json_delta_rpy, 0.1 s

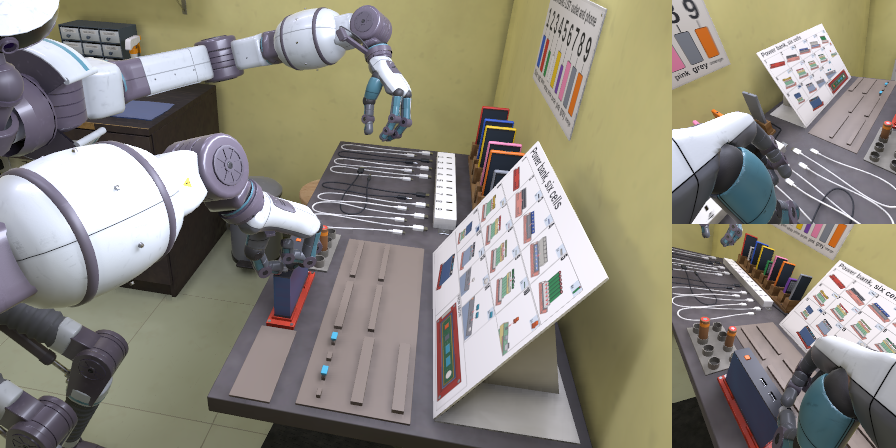R 672 -59 96, -5 10 -99, 83 56 2, 0, tips 23 44 133, 27 69 136, 9 56 79. L 757 445 170, -17 -26 -95, -84 54 0, 30, tips 21 -32 153, 30 -83 155, 6 -83 154. Base. Camera 855 -712 578, -14 86 -50, 98 18 4

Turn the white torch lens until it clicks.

{"right": {"position": {"x": -0.6, "y": 0.4, "z": 0.0}, "rotation": {"roll": 0.0, "pitch": 0.0, "yaw": -1.6}}}
